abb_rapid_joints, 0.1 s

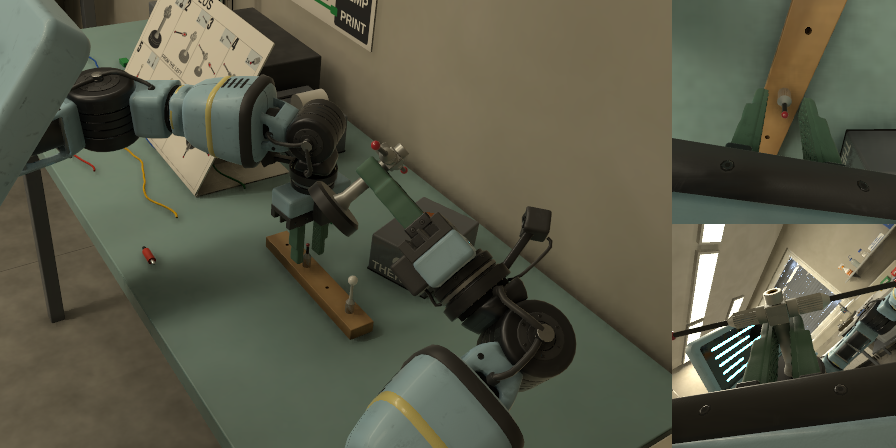R joints 123 21 -68 45 11 89 -31, 596 -97 394, -43 79 44, 51 61 -60, 12. L joints 128 27 -92 62 -86 93 -35, 654 229 51, 0 1 -100, 94 34 1, 30. Torso joints 329. Base. Camera 326 -667 779, 31 75 -58, 94 -33 8
T_ROB_R: MoveAbsJ [122.9,20.8,-67.7,44.8,11.0,88.8,-30.7], vmax, fine, tool0;
T_ROB_R: g_MoveTo 12.3;
T_ROB_L: MoveAbsJ [128.1,27.3,-92.0,62.3,-86.4,93.2,-35.2], vmax, fine, tool0;
T_ROB_L: g_MoveTo 29.9;
Set_torso [329.0];
Set_base [0.0,0.0,0.0];

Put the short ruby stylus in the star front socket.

T_ROB_R: MoveAbsJ [122.9,20.9,-67.7,45.0,11.1,88.6,-30.7], vmax, fine, tool0;
T_ROB_R: g_MoveTo 0.1;
T_ROB_L: MoveAbsJ [127.1,27.5,-92.3,62.7,-86.9,92.2,-35.1], vmax, fine, tool0;
Set_base [0.1,0.0,0.0];
